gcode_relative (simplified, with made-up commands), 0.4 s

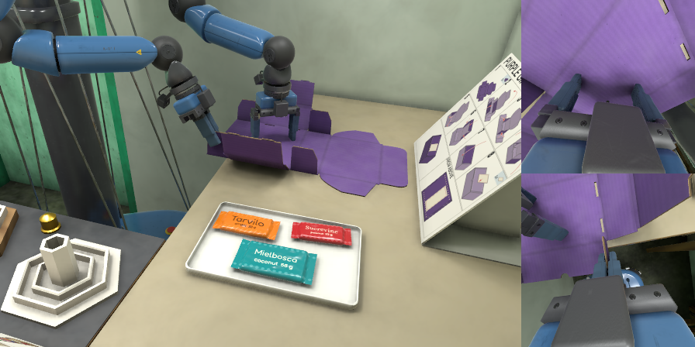R 365 -86 48, 50 -1 -87, -2 -100 0, 7. L 484 35 15, 0 0 -100, -84 -55 0, 94. Base. Camera 675 -865 483, -20 82 -54, 96 26 4

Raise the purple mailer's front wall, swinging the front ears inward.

T1 G91 G1 X9.2 Y-0.5 Z6.7 A0.1 B3.3 C-0.1 S3.7
